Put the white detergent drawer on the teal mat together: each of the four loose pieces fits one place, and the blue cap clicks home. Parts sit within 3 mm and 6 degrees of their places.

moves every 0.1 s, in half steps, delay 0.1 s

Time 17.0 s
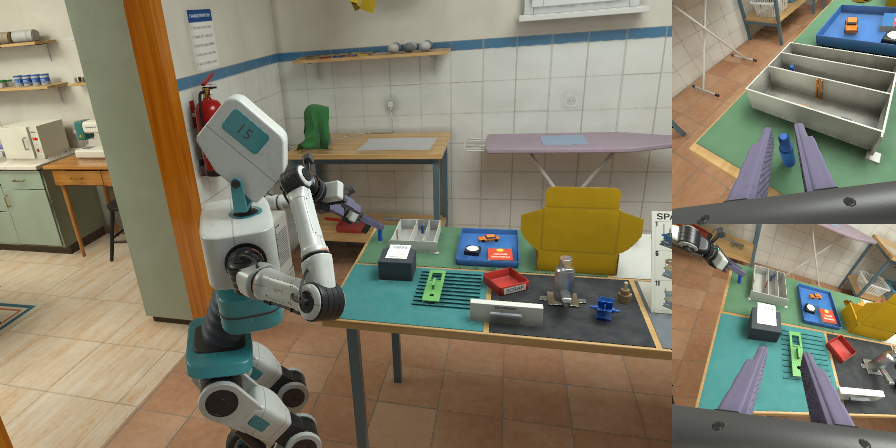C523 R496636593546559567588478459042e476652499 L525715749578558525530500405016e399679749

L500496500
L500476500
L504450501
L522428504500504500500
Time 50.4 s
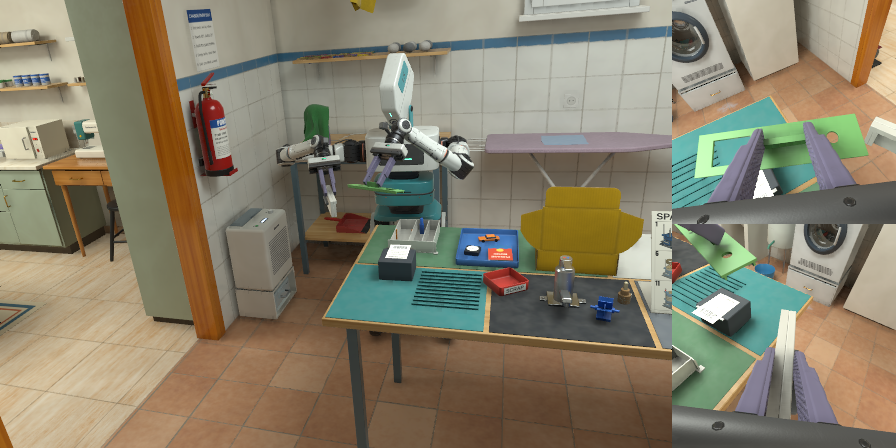C523 R476670734512557419401500485023e423657844 L517654700449559438424503565049e609660752

L566568565507552489500
L567570569507554487500
L568570571507556487500
L570570570507556487500e571552526
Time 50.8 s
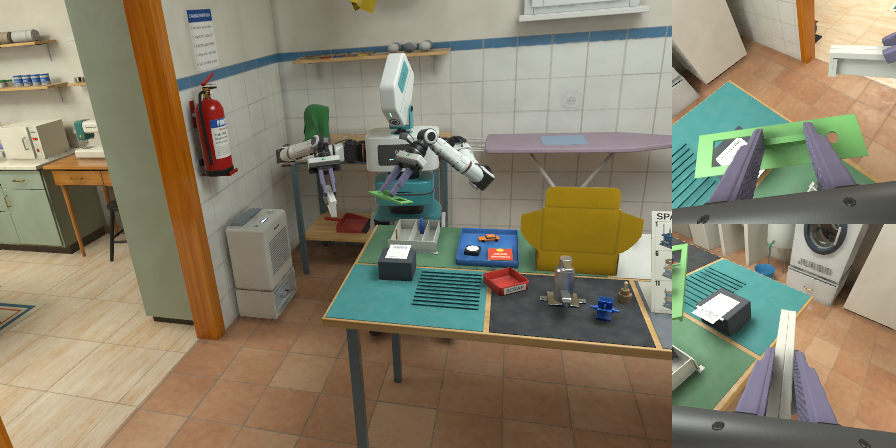C523 R476670734512557419401500485023e423657844 L531668714434565462454505589049e630674754

L572570570505554488500e563546529
L574570571505554488500e558540530
L574568571507554487500
L570566564505550490500
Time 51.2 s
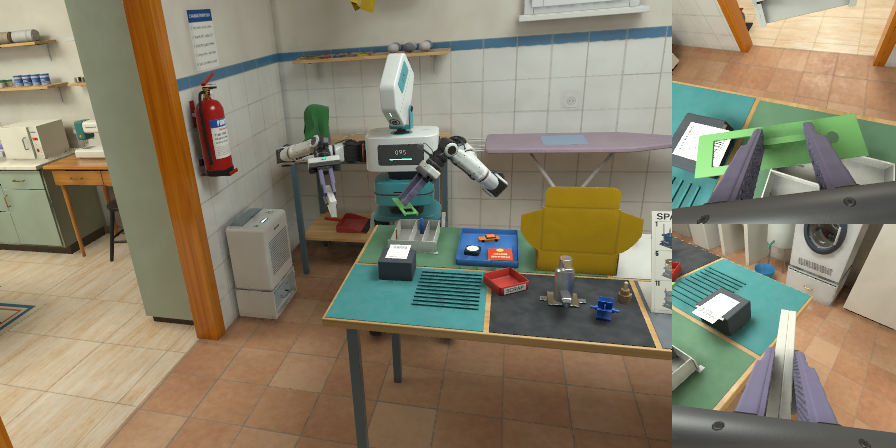C523 R476670734512557419401500485023e423657844 L547683729431572492493504600049e644684760

L561562554505544490500
L543560539504532492500
L526556523503518495500
L512548511501508497500
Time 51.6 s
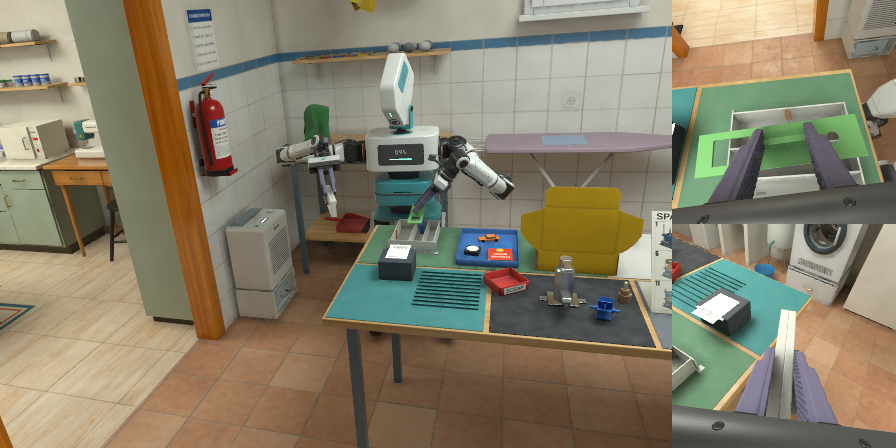C523 R476670734512557419401500485023e423657844 L559697741437576515525501597049e652689766

L503536503
L500518500
hold
L500500500
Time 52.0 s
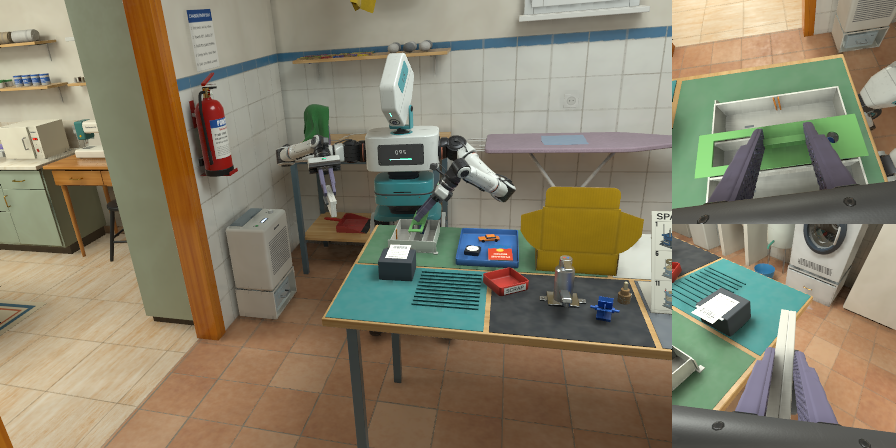C523 R476670734512557419401500485023e423657844 L561705742438577518528500596049e654692768

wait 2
L500502500
L498504501
L498506501
L500510500
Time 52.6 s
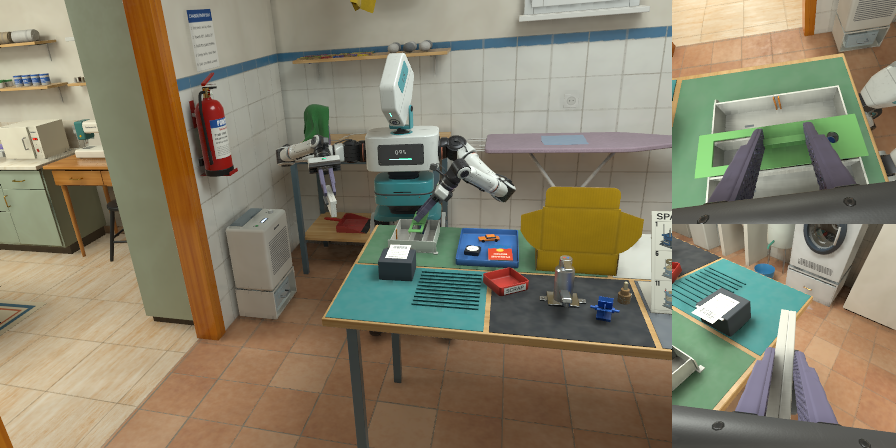C523 R476670734512557419401500485023e423657844 L561706742438577518528500596049e654693768

L500512500
L500512500
L500510500
L500510500
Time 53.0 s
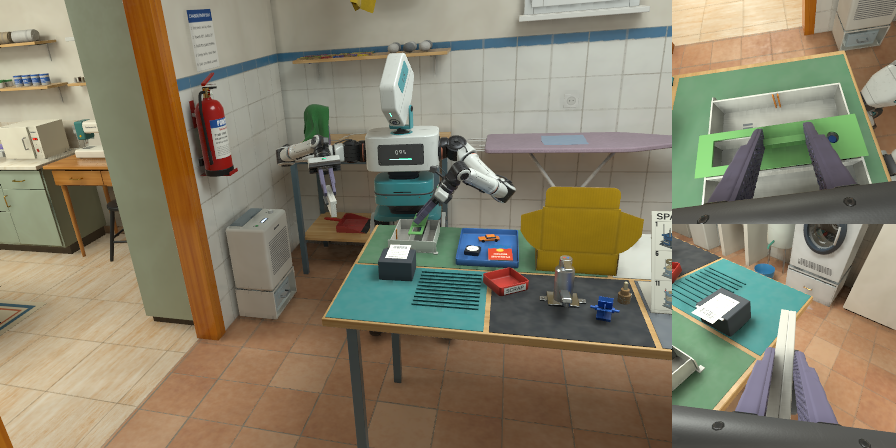C523 R476670734512557419401500485023e423657844 L561708742438577518528500596049e654694769

L500510500
L501510502
L501512502
L502512499
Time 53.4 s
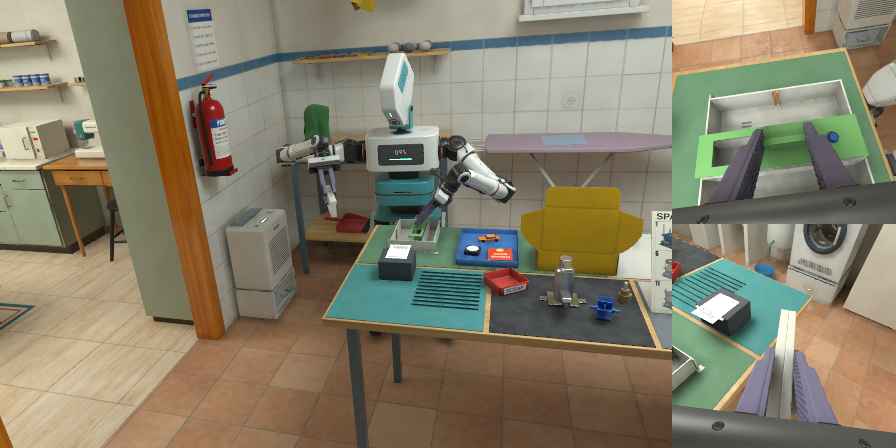C523 R476670734512557419401500485023e423657844 L560710742438577518528500596049e655695770

L501510497
L500510500
L500512500
L500512500
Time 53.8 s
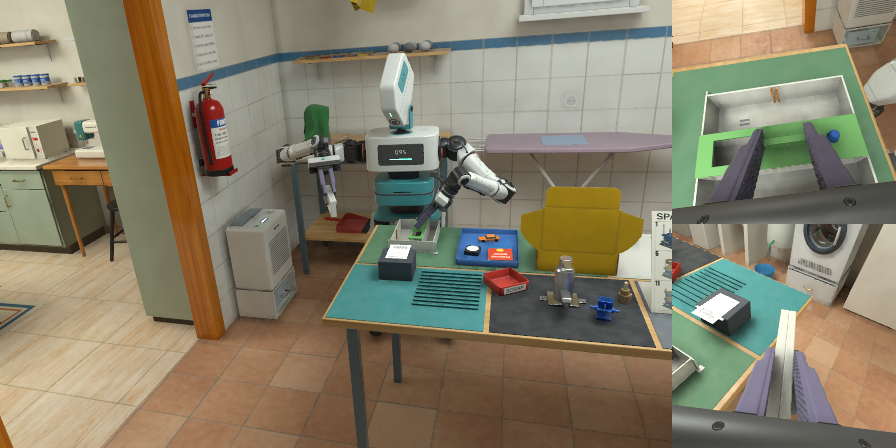C523 R476670734512557419401500485023e423657844 L561713742438577518528500596049e655696771

L500508500
L500504500500502500500
hold
hold
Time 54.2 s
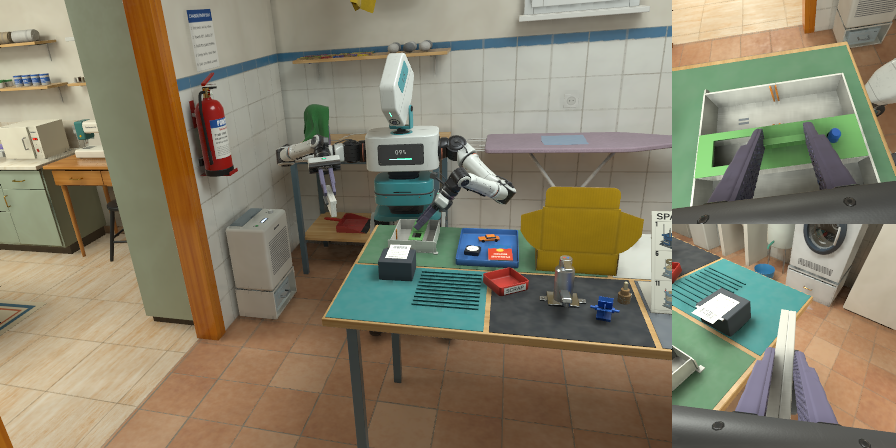C523 R476670734512557419401500485023e423657844 L561714742438576518528500596049e655696771

L500500500500500500500
hold
hold
hold
L500500500500500500510
L500500500500500500509
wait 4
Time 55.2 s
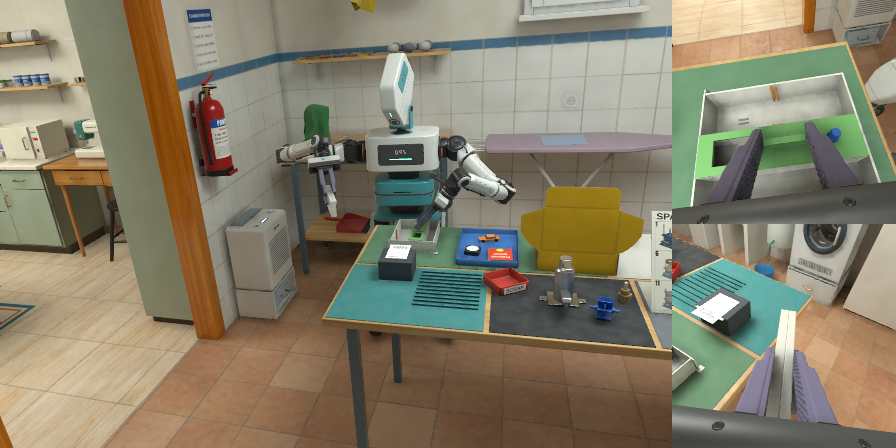C523 R476670734512557419401500485023e423657844 L561714742438576518529500596058e655696771

R502500499 L500498500
R515504489500492500500 L508482498
R536510474500482500500 L518462497
R562516462500472500500 L528444510
